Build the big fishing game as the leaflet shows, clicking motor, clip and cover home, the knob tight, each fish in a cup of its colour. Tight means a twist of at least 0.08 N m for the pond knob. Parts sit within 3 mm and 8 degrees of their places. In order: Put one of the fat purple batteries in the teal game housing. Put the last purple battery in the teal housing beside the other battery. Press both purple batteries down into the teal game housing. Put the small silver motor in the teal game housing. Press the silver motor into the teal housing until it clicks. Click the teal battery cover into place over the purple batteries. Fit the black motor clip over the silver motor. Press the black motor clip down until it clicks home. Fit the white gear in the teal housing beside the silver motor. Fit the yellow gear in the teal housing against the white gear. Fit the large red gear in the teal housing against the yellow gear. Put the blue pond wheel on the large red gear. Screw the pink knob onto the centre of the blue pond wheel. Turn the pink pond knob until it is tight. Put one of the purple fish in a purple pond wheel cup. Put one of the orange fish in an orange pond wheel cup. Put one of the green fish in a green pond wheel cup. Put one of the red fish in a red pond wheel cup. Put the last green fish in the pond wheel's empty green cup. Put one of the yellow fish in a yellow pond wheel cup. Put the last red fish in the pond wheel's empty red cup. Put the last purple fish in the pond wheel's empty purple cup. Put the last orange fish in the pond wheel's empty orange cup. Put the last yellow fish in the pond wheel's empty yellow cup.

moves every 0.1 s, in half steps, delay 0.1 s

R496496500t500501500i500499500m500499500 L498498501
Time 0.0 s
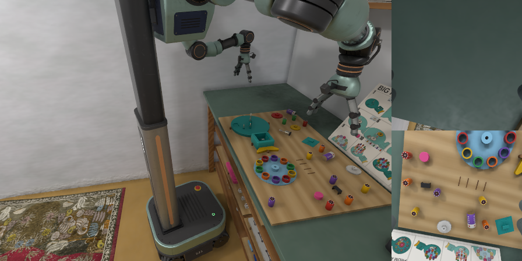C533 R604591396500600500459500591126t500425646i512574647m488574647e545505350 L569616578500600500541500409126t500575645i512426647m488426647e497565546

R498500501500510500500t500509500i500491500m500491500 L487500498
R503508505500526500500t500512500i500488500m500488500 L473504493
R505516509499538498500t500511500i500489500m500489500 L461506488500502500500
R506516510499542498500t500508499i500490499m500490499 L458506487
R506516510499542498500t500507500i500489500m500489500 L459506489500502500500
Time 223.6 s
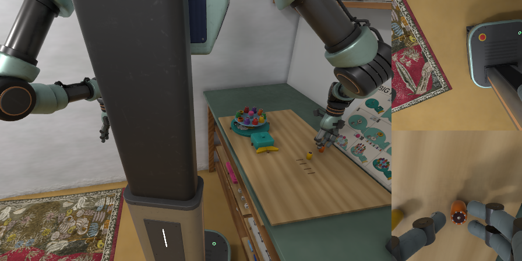C533 R629643431500600500590500544021t500481646i512518647m488519646e595544372 L415627429500600500595500468126t500575645i512426647m488426647e391545357

R498508501
R499502498t500506500i500494500m500495500
Ri500495500m500495500
Rt500501500i500499500m500499500
Rt500504498i500497498m500498499
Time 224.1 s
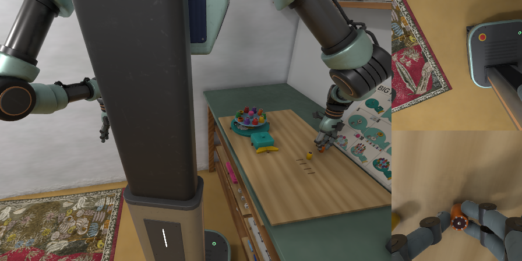C533 R629644431500600500590500544010t500486647i512513648m488514647e594545372 L415628429500600500595500468126t500575645i512426647m488426647e391545357

Rt500508496i500495497m500495497
Rt500510496i500493497m500493497
R498496501
R500478500i500493498
R495458503
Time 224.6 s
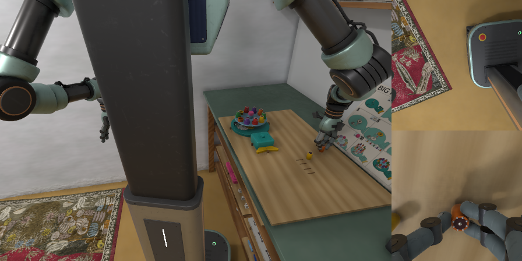C533 R629643431500600500590500544008t500488645i512512647m488514646e595544371 L415628429500600500595500468126t500575645i512426647m488426647e391545357

R466456517
R434466538
R413470553
R409470555500502500500
R409470555
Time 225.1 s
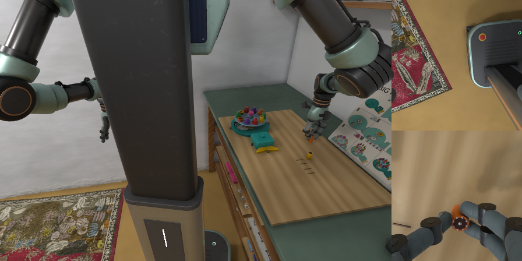C533 R615635439500600500590500544008t500488645i512512647m488514646e595543369 L415627429500600500595500468126t500575645i512426647m488426647e391545357

R413472553
R415472552
R415472552
R415472552500502500500
R414472550
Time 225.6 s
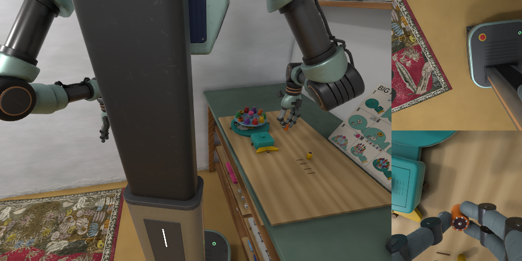C533 R591627454501600500590499543008t500488645i512512647m488514646e580557376 L415627429500600500595500468126t500575645i512426647m488426647e391545357

R412472551
R415474552498502501500
R415480552
R411486554
R408492553
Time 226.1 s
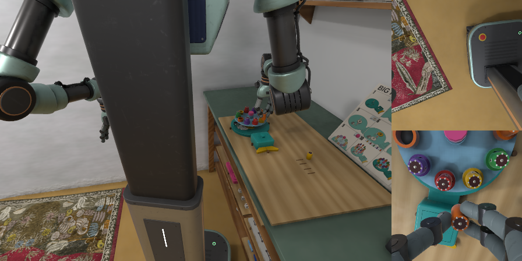C533 R568621468500600499591500542008t500488645i512512647m488514646e557566390 L414628429500600500595500468126t500575645i512426647m488426647e391545357

R412498551500502500500
R428510544
R446518534
R462518522
R477512511
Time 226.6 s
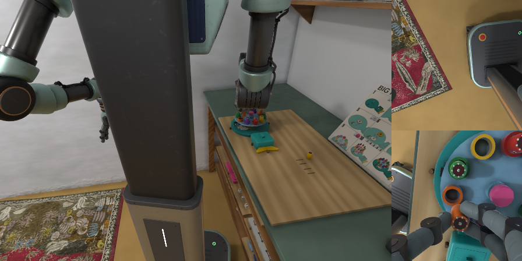C533 R551624479500600499591500541008t500488645i512512647m488514646e539567401 L414628429500600500595500468126t500575645i512426647m488426647e391545357

R490506503
hold
hold
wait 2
R503500498
hold
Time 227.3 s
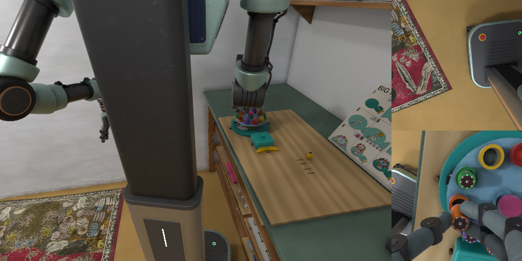C533 R549625479500600499591500541008t500488645i512512647m488514646e537567401 L414628429500600500595500468126t500575645i512426647m488426647e391545357

R502500496
hold
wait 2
R500500500502500499500
R499502503
R499506503
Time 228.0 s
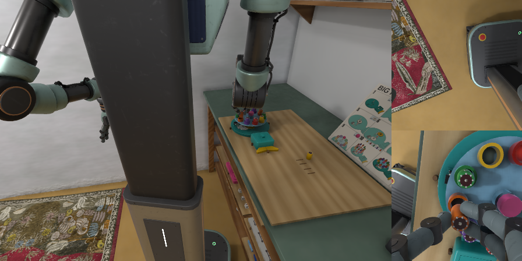C533 R550625479500600500591500541008t500488645i512512647m488514646e537567401 L414628429500600500595500468126t500575645i512426647m488426647e391545357

R500510500
R501512497
R501514497
R501514497
R500514500
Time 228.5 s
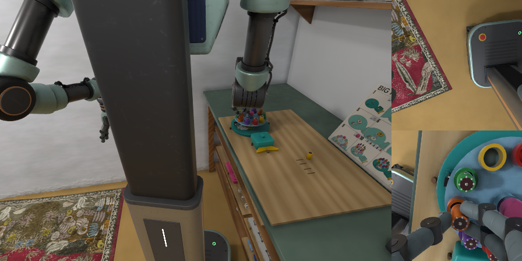C533 R550628480500600500591500541008t500488645i512512647m488514646e538567401 L414628429500600500595500468126t500575645i512426647m488426647e391545357

R500508500
R500502500
hold
hold
R501500497t500504499i500497499m500496499
R501502497t500499500i500499500m500499500
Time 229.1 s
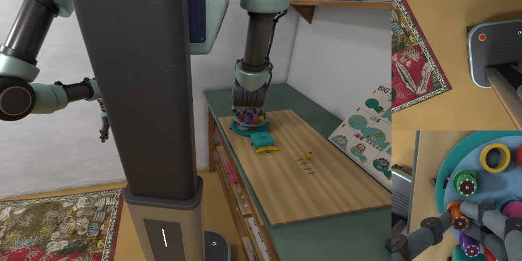C533 R550630480500600500591500541008t500487645i512512647m488514646e538567401 L414628429500600500595500468126t500575645i512426647m488426647e391545357

Rt500499500i500502500m500502500
Rt500498500i500503500m500503500
Rt500497500i500504500m500504500
Rt500495500i500506500m500505500
Rm500503500
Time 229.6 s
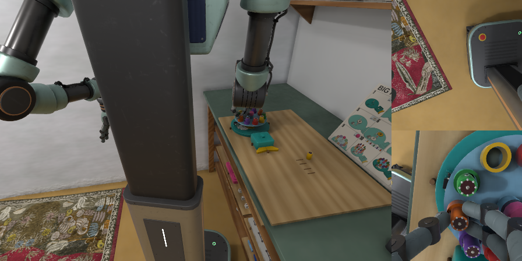C533 R550631480500600500591500541015t500484646i512515647m488517647e538567401 L414628429500600500595500468126t500575645i512426647m488426647e391545357

R501484497i500503500m500501500
R501460497i500500499m500499500
R518450483501510502500t500499500i500501500m500501500
R544460456500524500500i500501500m500501500
R568478433500534500500m500501500
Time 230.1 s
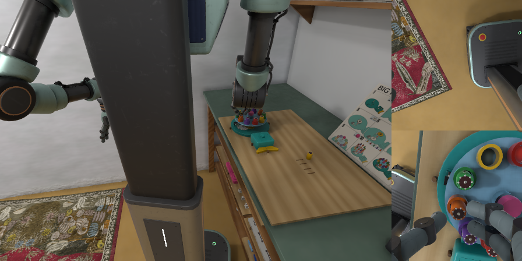C533 R552624477500600501593500536022t500480646i512519647m488519647e541568397 L414628429500600500595500468126t500575645i512426647m488426647e391545357

R578498423500536500500
R579510422498536501500
R575516426498536501500
R573516427500538500500
R573516427500538500500
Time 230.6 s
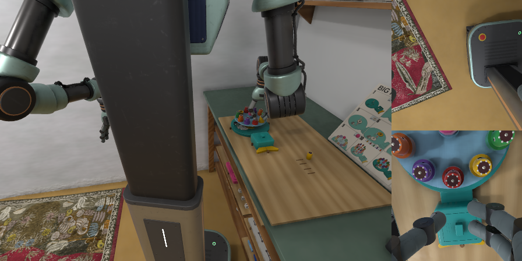C533 R572625458500600500600500504023t500480646i512519647m488520647e565564377 L415628429500600500595500468126t500575645i512426647m488426647e391545357

R575518426500538500500
R573518427500536500500
R572518426500536500500
R575516426500536500500
R575518426500536500500
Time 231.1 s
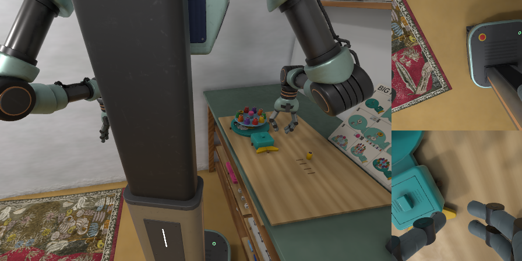C533 R591629439500600500596500471023t500480646i512519647m488520647e588547362 L415628429500600500595500468126t500575645i512426647m488426647e391545357

R573518427502536499500
R564518435502534499500
R554516446500528500500
R540514461500522500500
R527508475500514500500
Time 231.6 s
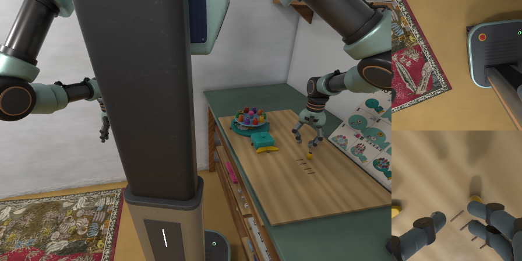C533 R608634422500600500583500444023t500480646i512519647m488520647e599532356 L415627429500600500595500468126t500575645i512426647m488426647e391545357

R513504486500508500500
R504500495
hold
hold
hold
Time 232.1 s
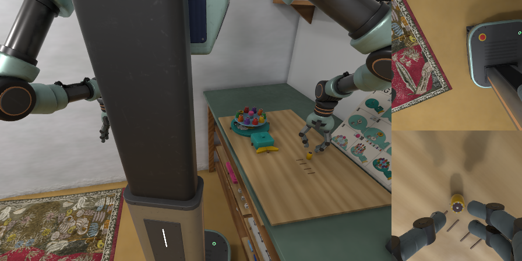C533 R611635420500600500580500440023t500480646i512519647m488520647e600530356 L415627429500600500595500468126t500575645i512426647m488426647e391545357

hold
hold
R494498501
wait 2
R500502500
R501522502
R501542502
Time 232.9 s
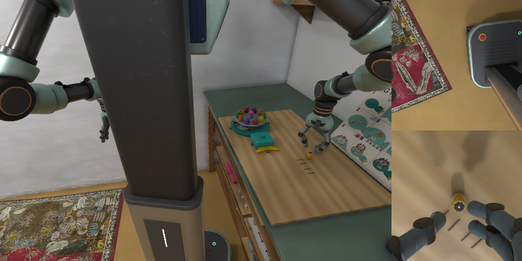C533 R610635420500600500580500440023t500480646i512519647m488520647e600531356 L415628429500600500595500468126t500575645i512426647m488426647e391545357

R498542501
R500530500t500506500i500495500m500496500
R500518500m500495500
R497508499t500506500i500494500m500495500
R497502499t500506500i500494500m500495500
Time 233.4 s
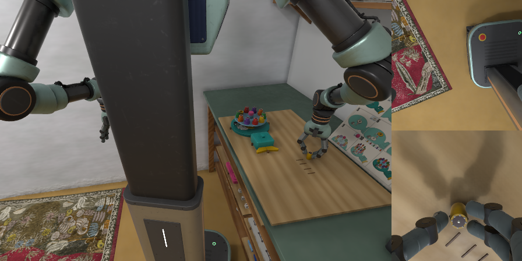C533 R611644420500600500580500440014t500485646i512516647m488516647e593541358 L415628429500600500595500468126t500575645i512426647m488426647e391545357

Ri500495500m500495500
Rt500502499i500499500m500499500
Rt500505497i500497498m500497498
Rt500508496i500494497m500495497
Rt500510496i500493497m500493497
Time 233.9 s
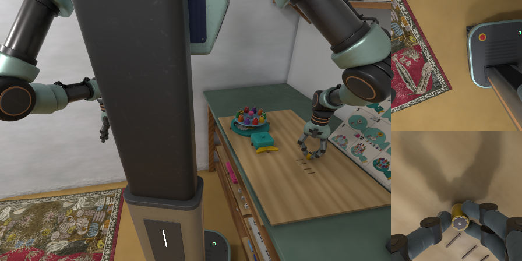C533 R611645420500600500580500440010t500487646i512513647m488514647e592541357 L415628429500600500595500468126t500575645i512426647m488426647e391545357

R500494500
R500476500
R497458506
R473456534
R449462564
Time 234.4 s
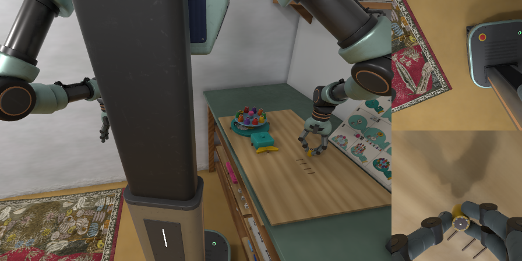C533 R609638423500600500580500440008t500488645i512513647m488514646e596537357 L415627429500600500595500468126t500575645i512426647m488426647e391545357

R437466583
R436468586
R435466587500502500500
R435466584
R439468582
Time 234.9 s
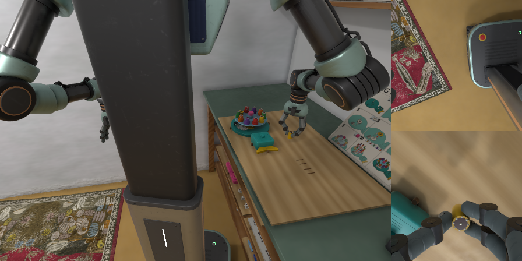C533 R593630444500600500580500439008t500488645i512513647m488514646e584552368 L414628429500600500595500468126t500575645i512426647m488426647e391545357

R437468583
R437468583500502500500
R437468583
R437474583
R435480584
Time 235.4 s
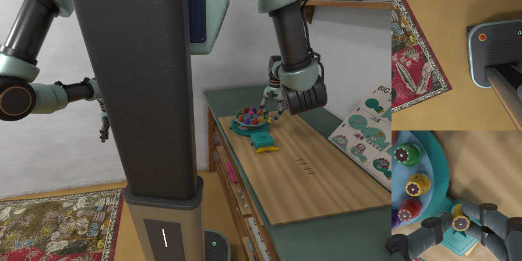C533 R577622466500600500579500439008t500488645i512513647m488514646e566564387 L414628429500600500595500468126t500575645i512426647m488426647e391545357

R435488587
R435494584500502500500
R433498588
R438500580
R446510571
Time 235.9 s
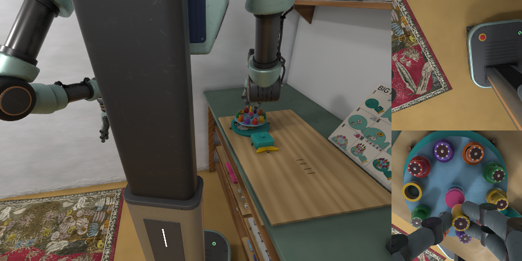C533 R560621489500600500578500438008t500488645i512513647m488514646e547565410 L414628429500600500595500468126t500575645i512426647m488426647e391545357

R458520555
R473520537
R484512521
R493504508
hold
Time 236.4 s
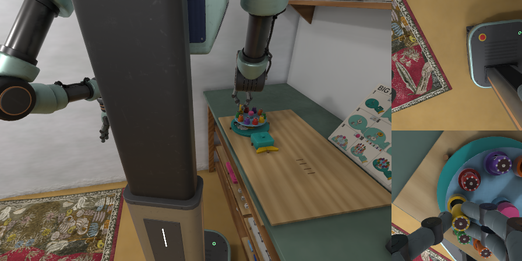C533 R553625498500600500579500438008t500488645i512513647m488514646e541562420 L414628429500600500595500468126t500575645i512426647m488426647e391545357

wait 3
R502498496
hold
hold
R501498497
hold
hold
